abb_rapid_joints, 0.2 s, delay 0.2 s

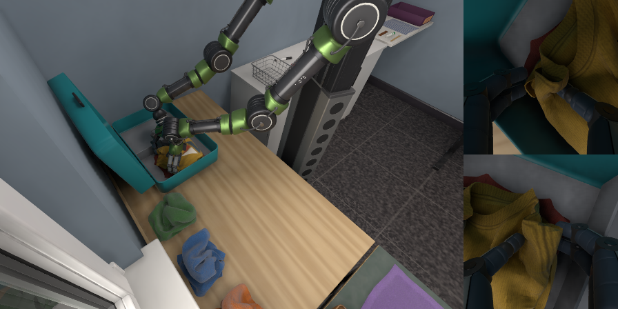R joints -5 31 38 41 -86 29, 623 -66 55, 29 26 -92, 75 -66 4, 36, tips 0 -28 146, 12 25 147, -12 25 147. L joints -21 23 56 20 -78 78, 580 44 56, 23 28 -93, -41 -84 -36, 30, tips 0 23 145, 12 -24 147, -12 -24 146. Torso joints 762. Base. Camera 566 734 942, -22 -60 -77, -95 31 3
T_ROB_R: MoveAbsJ [-5.3,30.9,38.2,40.7,-85.7,28.6], vmax, fine, tool0;
T_ROB_R: g_MoveTo 36.3;
T_ROB_R: Set_thumb [0.0,-28.5,145.9];
T_ROB_R: Set_index [11.5,24.9,146.7];
T_ROB_R: Set_middle [-11.5,24.9,146.7];
T_ROB_L: MoveAbsJ [-20.8,22.7,56.2,19.9,-77.7,78.1], vmax, fine, tool0;
T_ROB_L: g_MoveTo 30.0;
T_ROB_L: Set_thumb [0.0,23.0,144.5];
T_ROB_L: Set_index [11.5,-24.1,146.6];
T_ROB_L: Set_middle [-11.5,-24.1,146.3];
Set_torso [762.1];
Set_base [0.0,0.0,0.0];

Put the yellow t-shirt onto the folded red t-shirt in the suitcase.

T_ROB_R: MoveAbsJ [-5.1,30.7,37.8,43.5,-80.4,23.2], vmax, fine, tool0;
T_ROB_R: g_MoveTo 45.0;
T_ROB_R: Set_thumb [0.0,-33.4,145.5];
T_ROB_R: Set_index [11.5,24.8,146.2];
T_ROB_R: Set_middle [-11.5,24.7,146.2];
T_ROB_L: MoveAbsJ [-20.6,23.3,55.4,16.7,-74.0,76.9], vmax, fine, tool0;
T_ROB_L: g_MoveTo 51.3;
T_ROB_L: Set_thumb [0.0,40.9,145.6];
T_ROB_L: Set_index [11.5,-27.1,146.5];
T_ROB_L: Set_middle [-11.5,-27.0,146.3];
Set_base [-0.1,-0.1,0.0];
